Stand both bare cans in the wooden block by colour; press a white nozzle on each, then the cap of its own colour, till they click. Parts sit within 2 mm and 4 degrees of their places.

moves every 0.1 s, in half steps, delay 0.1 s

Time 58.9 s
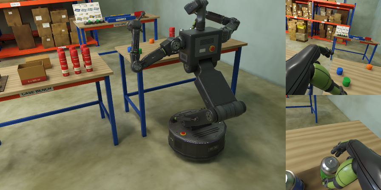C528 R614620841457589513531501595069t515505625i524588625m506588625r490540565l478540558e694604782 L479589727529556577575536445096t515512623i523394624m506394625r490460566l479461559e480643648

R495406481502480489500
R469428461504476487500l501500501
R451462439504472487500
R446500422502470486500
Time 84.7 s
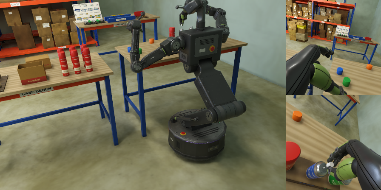C528 R587608831500600500477500597006t516535624i524557626m506555625r490543556l478542551e664585789 L479589727529556577575536445096t515512623i523394624m506394625r490460566l479461559e480643648

R504512499500500502500
R506524499
R506524499
R504516499t501515495i497488496m500496498
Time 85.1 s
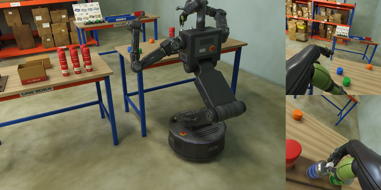C528 R587612831499600500477500597006t516535624i524557626m506555625r490543556l478542551e665587790 L479589727529556577575536445096t515512623i523394624m506394625r490460566l479461559e480643648

R502514500t501512496i498489496m500497499e504500499
R500512500
R502510502
R502510502
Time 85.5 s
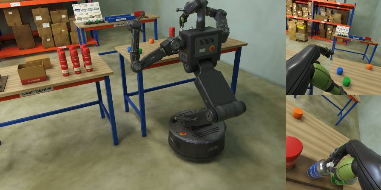C528 R587614831499600500477499597006t515535624i525557626m506556625r490543556l478542551e666587790 L479589727529556577575536445096t515512623i523394624m506394625r490460566l479461559e480643648

R502508502500500500500t502515495i497489496m500496498
Rt502516495i497488496m500495498
Rt503518494
Ri496488495
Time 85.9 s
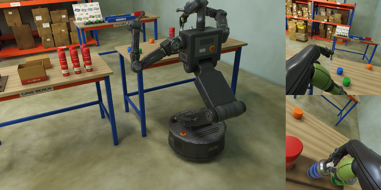C528 R587614831499600501477499597006t515535624i525556626m506555625r490543556l478542551e666588790 L479589726529556577575536445096t515512623i523394624m506394625r490460566l479461559e480643648

R504508501500500500500t503521492i496486494m499493497
R504512501503500504500t504523491m499492496
R504516501i496485494
R503516504492500499500
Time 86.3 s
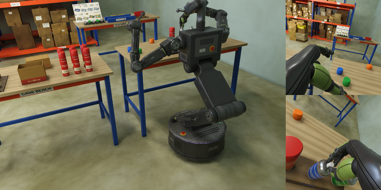C528 R587615831497600503477497597005t515536624i525556626m506555625r490543556l478542551e668588790 L479589726529556577575536445096t515512623i523394624m506394625r490460566l479461559e480643648

R501518508483500497500
R501520506494500499500
R504520499512502502500
R505520495523502504500
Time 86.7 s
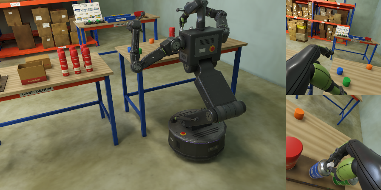C528 R587615831496600502477497597006t515535624i523557626m506555624r490543556l478542551e668589790 L479589726529556577575536445096t515512623i523394624m506394625r490460566l479461559e480643648

R506522497523500502500
R505522503504500499500
R503520508483500495500
R501510508483500495500
